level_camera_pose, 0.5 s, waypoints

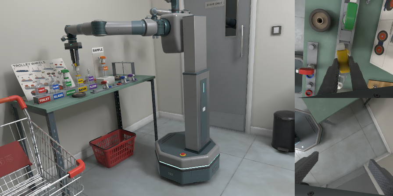R 85 5 2429, 0 100 0, -24 0 97, 125. L -572 159 1740, 0 100 0, -93 0 36, 23. Base. Camera 1222, -2 26 96, 100 8 0
R521501857500600500476500597125 L357540685500600500407500536023 B500500500

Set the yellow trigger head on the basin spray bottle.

L357546685500600500407500536000
